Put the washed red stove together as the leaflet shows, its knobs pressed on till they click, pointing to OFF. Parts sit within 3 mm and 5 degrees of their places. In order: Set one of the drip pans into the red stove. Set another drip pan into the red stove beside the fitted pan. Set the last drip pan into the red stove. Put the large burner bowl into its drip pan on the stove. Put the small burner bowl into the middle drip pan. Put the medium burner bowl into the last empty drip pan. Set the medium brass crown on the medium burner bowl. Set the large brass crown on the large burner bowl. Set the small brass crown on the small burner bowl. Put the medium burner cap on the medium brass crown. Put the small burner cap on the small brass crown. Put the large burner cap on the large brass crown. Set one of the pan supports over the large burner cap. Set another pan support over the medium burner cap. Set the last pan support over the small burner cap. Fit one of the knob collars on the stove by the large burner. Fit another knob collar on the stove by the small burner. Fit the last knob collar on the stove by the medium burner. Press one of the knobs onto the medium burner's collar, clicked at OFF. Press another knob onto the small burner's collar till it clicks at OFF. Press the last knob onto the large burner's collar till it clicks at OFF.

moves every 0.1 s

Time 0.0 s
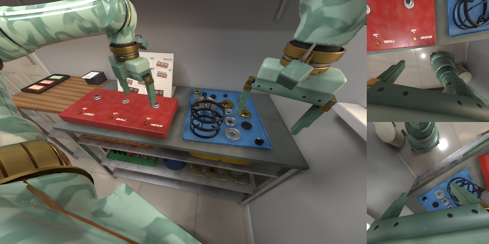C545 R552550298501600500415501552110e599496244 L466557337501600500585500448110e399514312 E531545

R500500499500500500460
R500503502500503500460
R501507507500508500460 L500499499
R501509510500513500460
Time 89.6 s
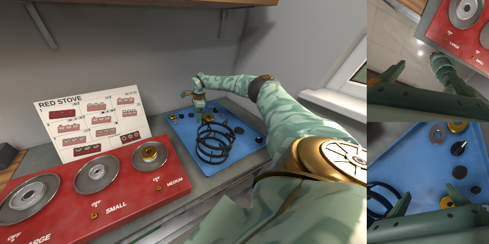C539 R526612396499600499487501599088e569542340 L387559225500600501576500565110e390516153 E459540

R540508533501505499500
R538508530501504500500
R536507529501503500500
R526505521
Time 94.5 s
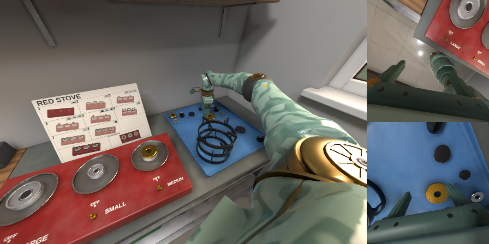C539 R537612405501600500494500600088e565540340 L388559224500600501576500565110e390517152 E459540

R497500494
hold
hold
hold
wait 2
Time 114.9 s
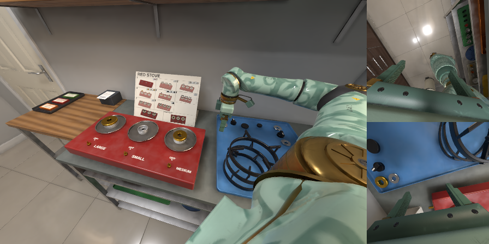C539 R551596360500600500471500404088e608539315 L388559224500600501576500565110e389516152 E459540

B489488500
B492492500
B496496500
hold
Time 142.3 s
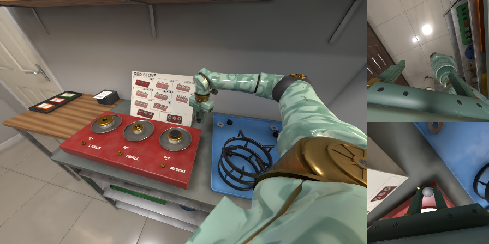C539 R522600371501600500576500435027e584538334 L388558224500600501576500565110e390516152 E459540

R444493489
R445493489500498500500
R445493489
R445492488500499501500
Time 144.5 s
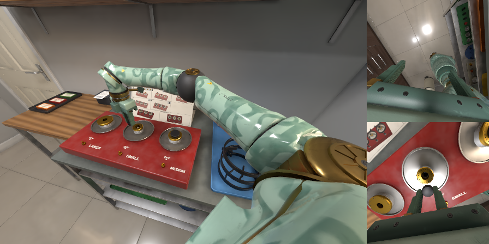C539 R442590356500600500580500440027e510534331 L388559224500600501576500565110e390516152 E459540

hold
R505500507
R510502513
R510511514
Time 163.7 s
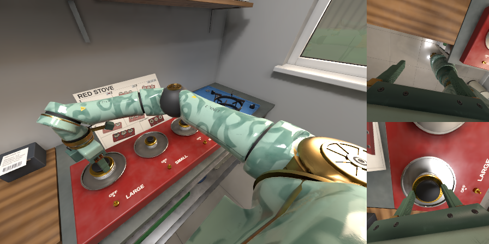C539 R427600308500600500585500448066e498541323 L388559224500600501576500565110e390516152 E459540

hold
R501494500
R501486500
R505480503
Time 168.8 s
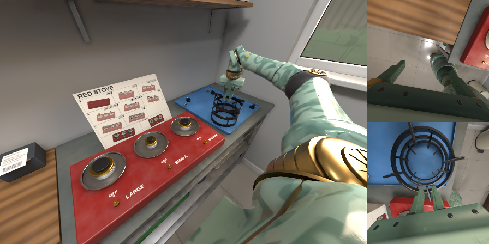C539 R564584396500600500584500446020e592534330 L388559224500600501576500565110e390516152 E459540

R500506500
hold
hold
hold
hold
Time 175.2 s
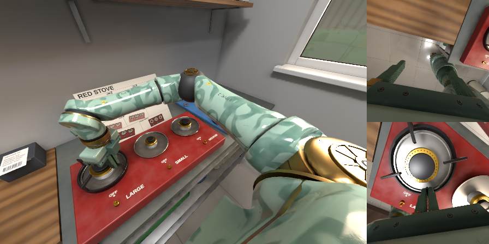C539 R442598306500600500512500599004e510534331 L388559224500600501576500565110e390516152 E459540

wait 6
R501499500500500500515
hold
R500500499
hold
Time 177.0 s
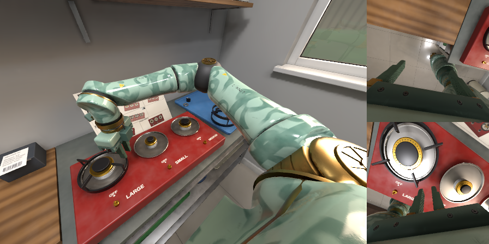C539 R455590314500600500516500599019e524528337 L388559224500600501576500565110e390516152 E459540

R547500531500510499500
R547500530500511499500
R548500531500511499500
R548501531500511500500
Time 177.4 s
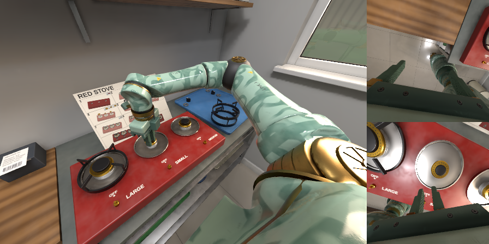C539 R472590326500600500529500596019e546529341 L388559224500600501576499565110e390516152 E459540

R548501531500511500500
R547500531500511499500
R547500531500511499500
R547500531500512499500
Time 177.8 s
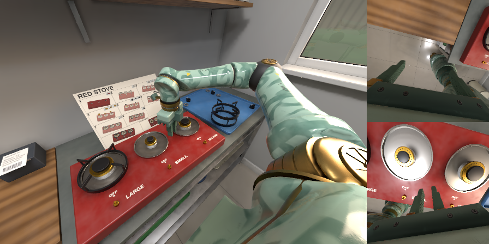C539 R494590341499600500546501589019e567530340 L388559224500600501576500565110e390516152 E459540

R547500531501511499500
R548500531501511500500
R547501531500511500500
R547500531500511499500
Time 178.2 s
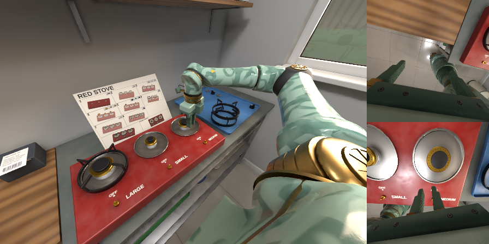C539 R514590354499600500560501580019e585533333 L388559224500600501576500565110e390516152 E459540

R546500531500511499500
R547500531500511499500
R547500531500511500500
R547500531501511500500
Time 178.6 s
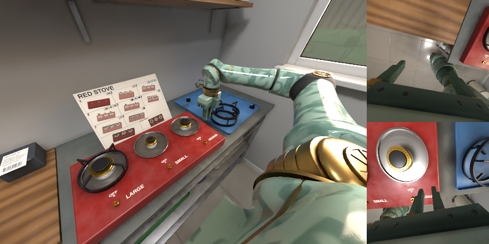C539 R534590367499600499572501569019e596535327 L388559224500600501576500565110e390516152 E459540

R546500531501511499500
R546500530500511499500
R547500531500511499500
R546500531501510499500
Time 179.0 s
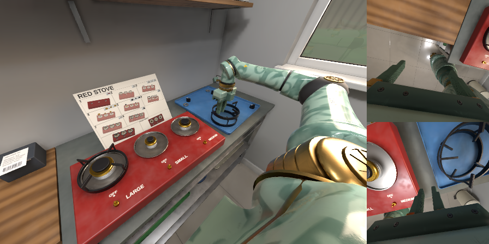C539 R554591380499600499582501557019e600537324 L388559224500600501576500565110e390516152 E459540

R546500531501510500500
R545500530501508500500
R540500527501505499500
R530500521
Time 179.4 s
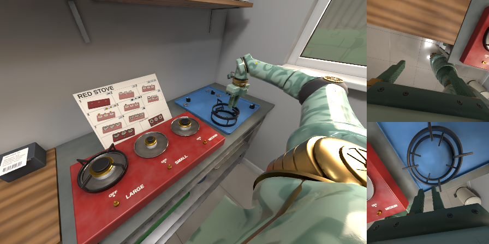C539 R573591392499600500588501547019e599537324 L388559224500600501576500565110e390516152 E459540

R519500514
R509499507
hold
hold
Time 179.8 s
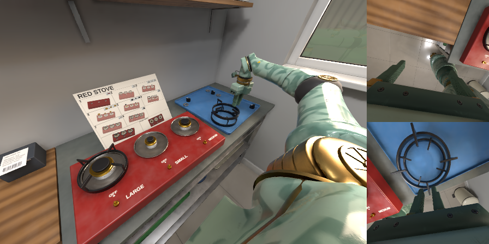C539 R578591396500600500588500547019e598537325 L388559224500600501576500565110e390516152 E459540

hold
R499506500
R499513500
R500518500
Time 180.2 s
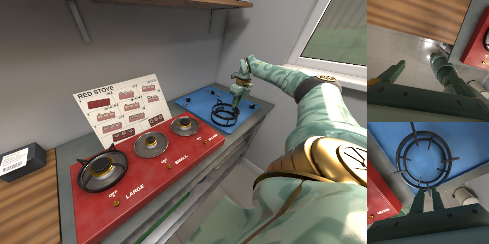C539 R578594396500600500588500547019e598537326 L388559224500600501576500565110e390516152 E459540

R500519499
R500515499
R500510500
hold
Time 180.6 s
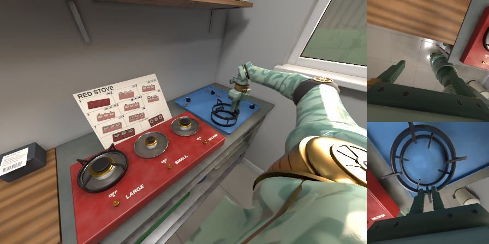C539 R578600396500600500588500547019e597538326 L388559224500600501576500565110e390516152 E459540

R500501500
hold
hold
R500499500500500500480
hold
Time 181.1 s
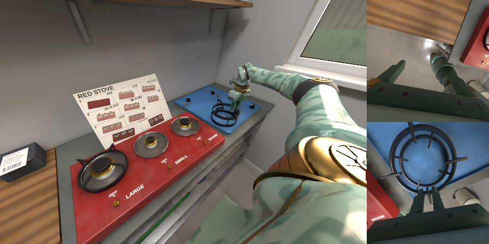C539 R578601396500600500588500547018e597539326 L388559224500600501576500565110e390516152 E459540

hold
hold
R500495499
R500488499
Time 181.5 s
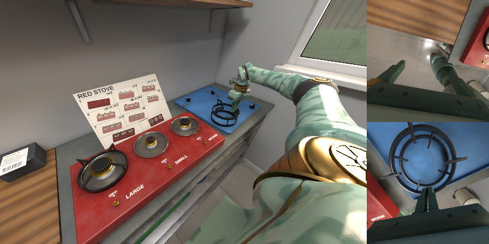C540 R578600396500600500588500547004e597538326 L388559224500600501576500565110e390516152 E459540

R496479498500499500500
R488474493500497501500
R479474489501492501500
R473481486501487501500
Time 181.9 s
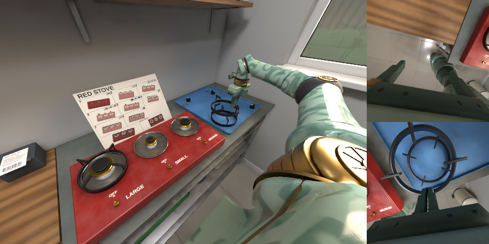C540 R573591393500600500586500552004e598537325 L388559224500600501576500565110e390516152 E459540

R471489484500484500500
R470491484500482500500
R470490484500482501500
R471490484500482501500
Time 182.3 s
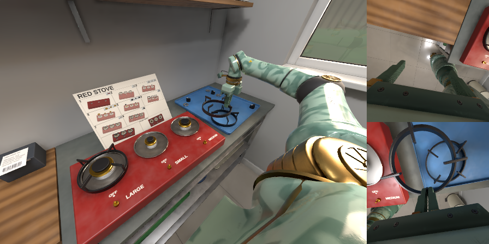C540 R561587386500600500570500572004e598536325 L388559224500600501576500565110e390516152 E459540

R471491484500483501500
R470492485501482501500
R470493484501482501500
R470493484500482501500
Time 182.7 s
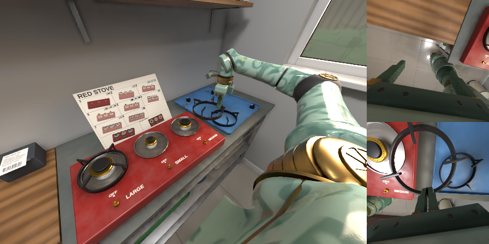C540 R548584380500600500548500588004e597536326 L388559224500600501576500565110e390516152 E459540

R469495483500483501500
R470497484500483500500
R470498484500483500500e489495508
R469498483500483501500e489494507
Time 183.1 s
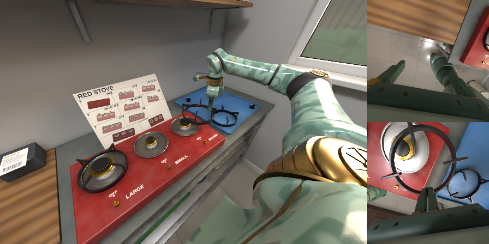C540 R535584373501600500524500597004e592534329 L388559224500600501576500565110e390516152 E459540

R471498484500487501500
R477500488500493501500
R486500492500498501500
hold
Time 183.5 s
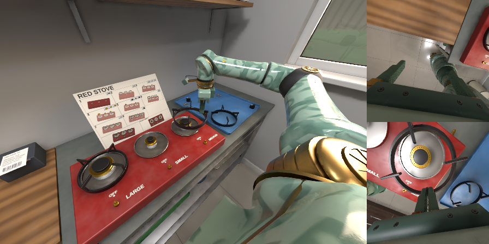C540 R525584368501600500512500599004e588533332 L388559224500600501576500565110e390516152 E459540

hold
hold
hold
R493500500
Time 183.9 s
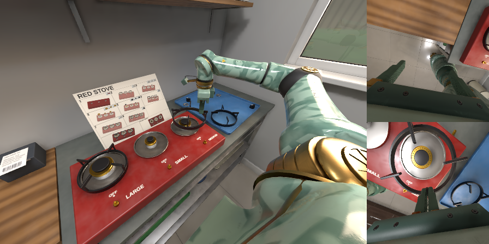C540 R525584368501600500512500599004e588533332 L388559224500600501576500565110e390516152 E459540

R487503501
R486512501500499501500
R491520500
R496522500
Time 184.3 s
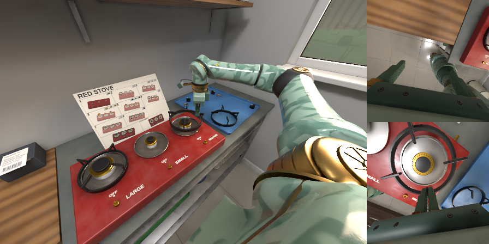C540 R520589368501600499511501599004e584534334 L388559224500600501576500565110e390516152 E459540

R499519500
R500513500
R500509499501500501500
R500507499
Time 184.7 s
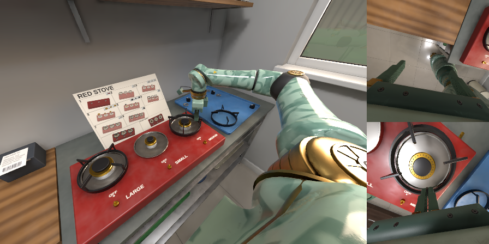C540 R520596368500600500511500599004e584536334 L388559224500600501576500565110e390516152 E459540

R501507499
hold
R500500500
hold
hold
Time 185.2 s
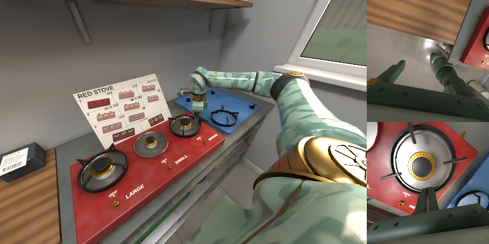C539 R520598368500600500511500599004e584537334 L388559224500600501576500565110e390516152 E459540

R500501500500500500515
hold
hold
hold
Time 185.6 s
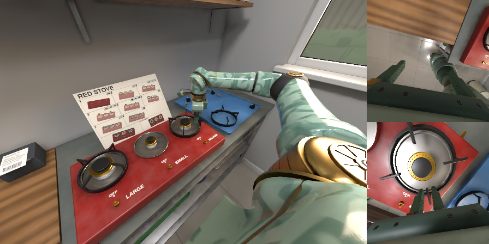C539 R520598369500600500511500599019e584537334 L388559224500600501576500565110e390516152 E459540

R500495499
R500486499
R505480502500502500500
R514480506500505500500
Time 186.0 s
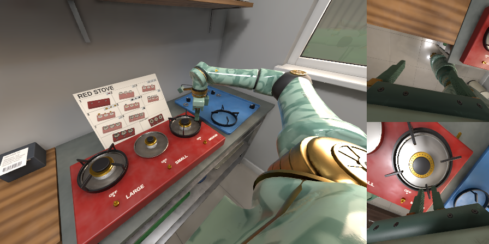C539 R521593369500600500513500599019e585536334 L388559224500600501576500565110e390516152 E459540

R520487509500509500500
R522495511500515500500
R521501511499518500500
R521503510499519500500
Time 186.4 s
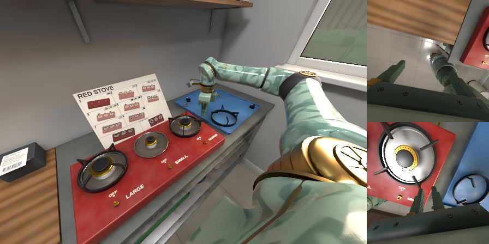C539 R530591374499600499534501594019e589536331 L388559224500600501576500565110e390516152 E459540

R520503510500519500500
R520503510501519500500
R520504510500519499500
R520505510500519499500
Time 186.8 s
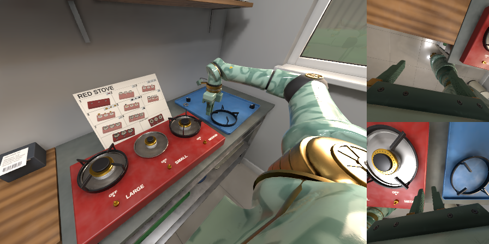C539 R539593378500600500559500580019e592537329 L388559224500600501576500565110e390516152 E459540

R520506510500519500500
R520507509500519500500
R520507509500519500500
R519507509500519500500
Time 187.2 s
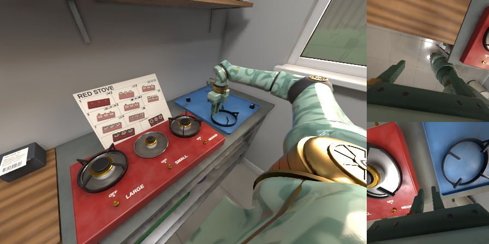C539 R546595382500600499577501563019e595538328 L388559224500600501576500565110e390516152 E459540

R519506509500518500500
R519506509500518500500
R519507510501519500500
R520507510501519500500
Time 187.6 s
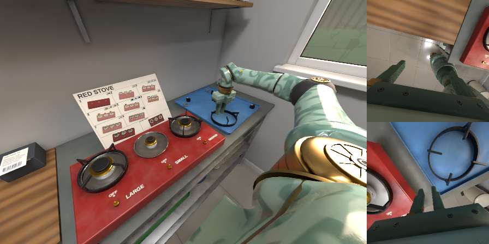C539 R555599386499600500593501536019e596539327 L388559224500600501576500565110e390516152 E459540

R520506509500519500500
R519507509500519499500
R519507510500519499500
R521507511500519500500
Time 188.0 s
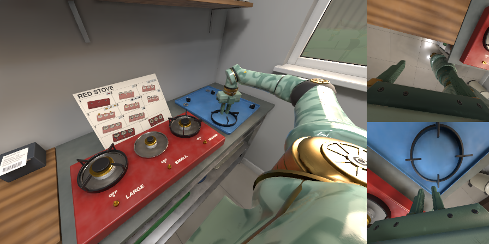C539 R563602391500600500600500509019e597540326 L388559224500600501576500565110e390516152 E459540

R521507510500515500500
R520507509501510500500
R514505507501505500500
R507502503
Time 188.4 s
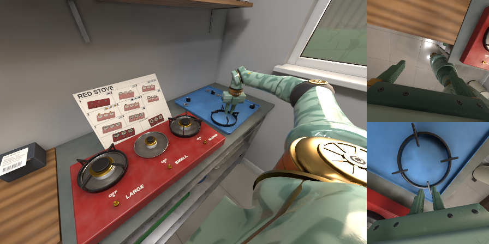C539 R570605394499600500600501495019e596540326 L388559224500600501576500565110e390516152 E459540

hold
hold
hold
R500506500
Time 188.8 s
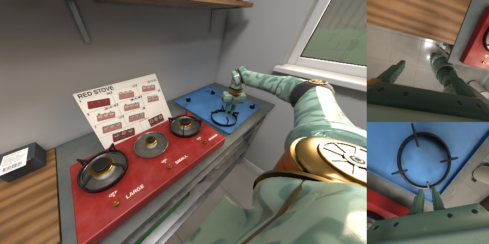C539 R571605394499600500600501496019e597540326 L388559224500600501576500565110e390516152 E459540

R500514500
R500518500
R501518500
R500515499
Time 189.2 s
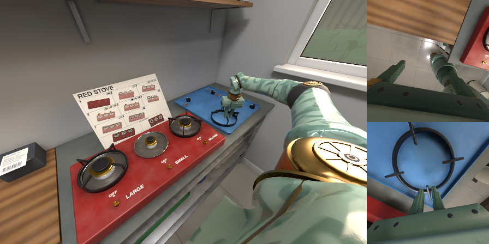C539 R571612394499600500600501496019e596542327 L388559224500600501576500565110e390516152 E459540

R500511499500499500500
hold
R500501500
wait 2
R500500500500500500480
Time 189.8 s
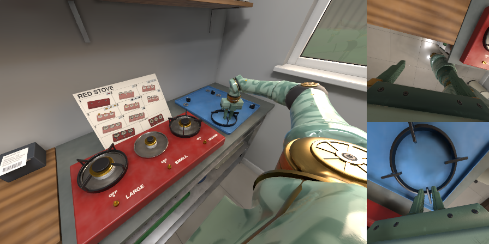C539 R570614394499600500600501496019e595543327 L388559224500600501576500565110e390516152 E459540

hold
hold
hold
R500495500
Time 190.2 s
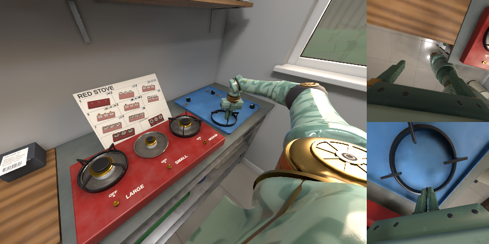C539 R570615394500600500600500496004e595543327 L388559224500600501576500565110e390516152 E459540

R500487499
R498474498
R494462494500499500500
R488455488500494500500
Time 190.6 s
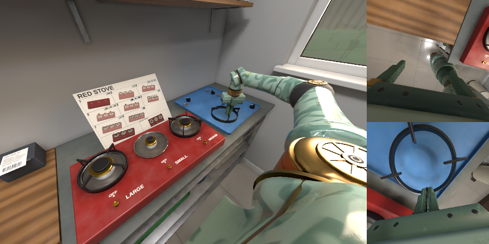C540 R569603392500600499600500498004e596541326 L388559224500600501576500565110e390516152 E459540

R481457481501488500500
R476462478501484500500
R475466478500482500500
R474469479500482501500
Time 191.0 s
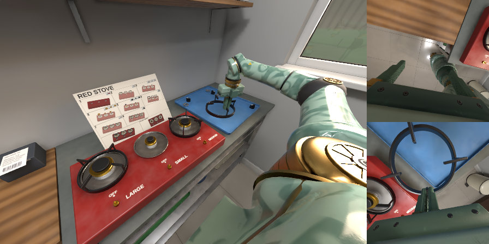C540 R559588384500600499598500521004e600538324 L388559224500600501576500565110e390516152 E459540

R473472479500481501500
R470477477500481500500
R467485476501481500500e496495504
R465492475501481501500e495495505
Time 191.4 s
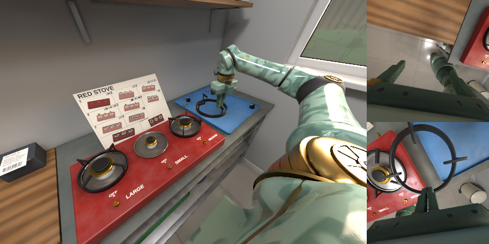C540 R546581374501600500588500547004e599537325 L388559224500600501576500565110e390517152 E459540

R464496474500481501500e493496507
R464498475500482501500e490496508
R463498476500481501500
R463498476500481501500
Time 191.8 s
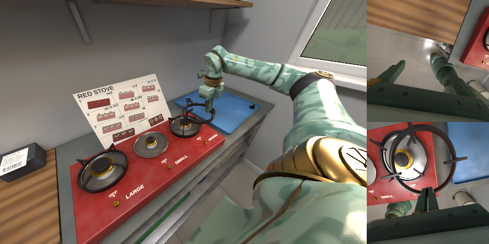C540 R531580364500600499572500570004e594535328 L388559224500600501576500565110e390516152 E459540

R463498476501482500500
R462498476501482501500
R462499476500481501500
R464499477500481501500
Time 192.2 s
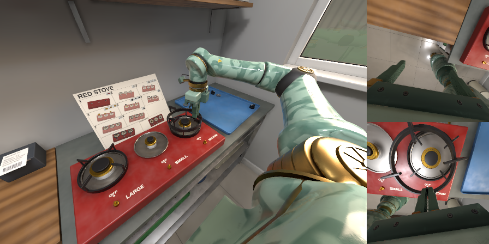C540 R515580354501600499550500587004e585533333 L388559224500600501576500565110e390516152 E459540

R464498478500482501500
R462498477500482501500
R463498478501482501500
R462499478501482501500e468493509
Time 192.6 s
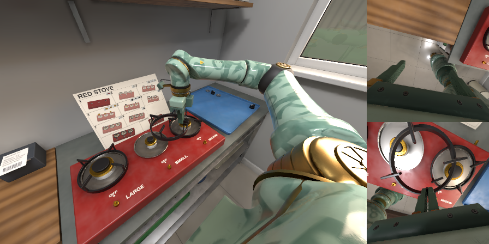C540 R499580345501600500524500597004e573532338 L388559224500600501576500565110e390516152 E459540

R461501477500485501500
R466505480500490501500
R476508486500495501500
R487507492500498501500
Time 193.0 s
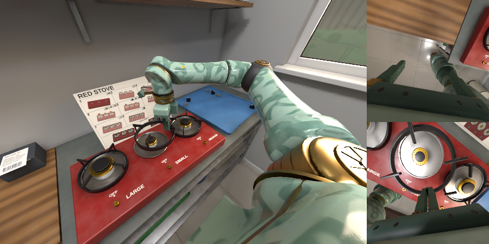C539 R487583337501600500511500599004e560531341 L388559224500600501576500565110e390516152 E459540

R496503497
hold
hold
R500498500500500501500
R496499500
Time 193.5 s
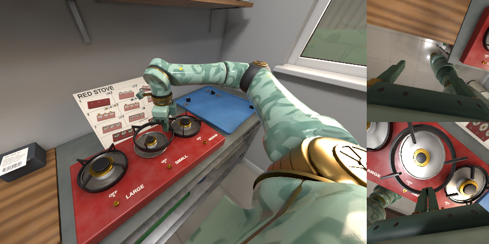C540 R486584337501600500511500599004e558532341 L388559224500600501576500565110e390516152 E459540

R490500500
R487507500
R489517500
R493522500
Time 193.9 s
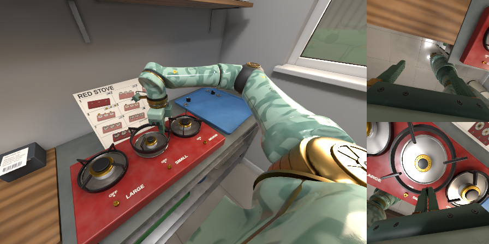C539 R482588337501600500511500599004e554534342 L388559224500600501576500565110e390516152 E459540

R497521500
R500516500
R501512500
R501509500
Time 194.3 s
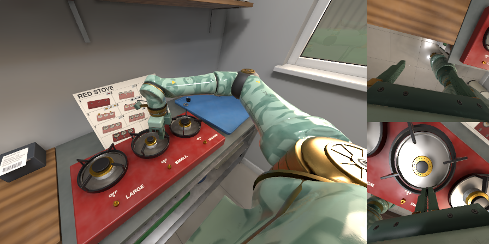C540 R481595337500600500511500599004e553538342 L388559224500600501576500565110e390516152 E459540

R500507500
R500505499
hold
hold
